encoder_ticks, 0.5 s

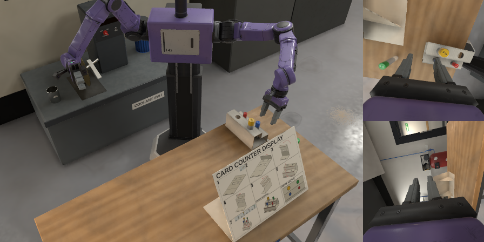R joints 151 7 -41 113 -99 106 -83, 554 -391 1220, 86 50 1, 1 -1 -100, 22. L joints 129 65 49 82 88 91 -67, 558 425 1076, 15 -19 -97, -77 -64 0, 54. Torso joints 800. Base. Camera 1693 151 2127, -72 -7 -69, -8 100 -2
3760,2132,1583,3339,920,3257,1100,22,3510,2791,2604,2985,3048,3084,1281,54,800,0,0,2048

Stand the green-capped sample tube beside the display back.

3760,2132,1583,3339,920,3257,1100,22,3430,2729,2608,2773,3079,3039,1412,54,800,0,0,2048
